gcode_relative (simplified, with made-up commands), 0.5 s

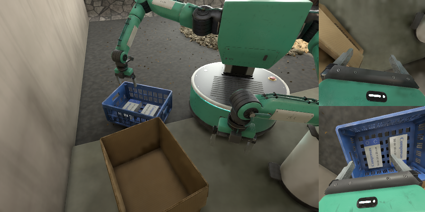R 195 -689 249, -14 0 -99, 4 100 0, 110. L 582 -39 321, 0 0 -100, 0 100 0, 110. Camera 1028 -138 857, -71 -28 -64, -34 94 -4

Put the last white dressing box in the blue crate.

T1 G91 G1 X-0.1 Y-0.1 Z1.4
T2 G91 G1 X0.0 Y0.1 Z0.0
